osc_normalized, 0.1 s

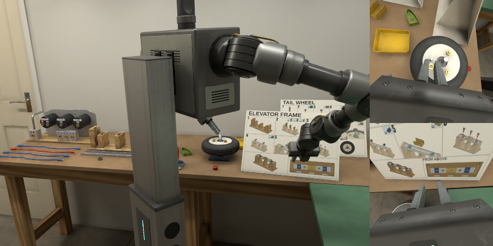R 485 -150 916, 45 54 -71, 77 -64 0, 30. L 444 338 935, 37 -52 -77, -82 -58 0, 13. Base. Camera -588 -946 1444, 52 81 -27, 83 -55 -5

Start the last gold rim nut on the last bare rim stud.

[0.000, 0.000, 0.000, 0.000, 0.000, 0.000, 0.45, 0.017, -0.024, 0.000, 0.000, 0.000, 0.000, 1.00, 0.000, 0.000, 0.000]
